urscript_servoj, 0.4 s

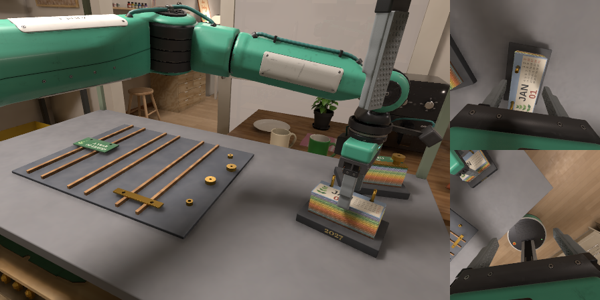R joints 118 27 -90 102 -63 97 -103, 498 -60 334, 0 0 -100, 0 -100 0, 110. L joints 95 20 -103 67 99 -81 -24, 727 124 85, 0 0 -100, -94 -35 0, 72. Torso joints 617. Base. Camera 269 -131 387, 48 76 -43, 86 -51 4
servoj([2.0668, 0.4693, -1.5722, 1.7835, -1.0914, 1.6908, -1.7984]) # right
rq_move(0) # right
servoj([1.6644, 0.3562, -1.8018, 1.1714, 1.7274, -1.4209, -0.4192]) # left
rq_move(88) # left
set_torso([0.617])
set_base([0.000, 0.000, 0.0000])

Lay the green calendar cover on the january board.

servoj([2.0654, 0.4686, -1.5733, 1.7858, -1.0931, 1.6886, -1.7963]) # right
servoj([1.7292, 0.4719, -1.7753, 1.3079, 1.7388, -1.4780, -0.3861]) # left
set_torso([0.619])
set_base([0.000, 0.000, -0.0002])
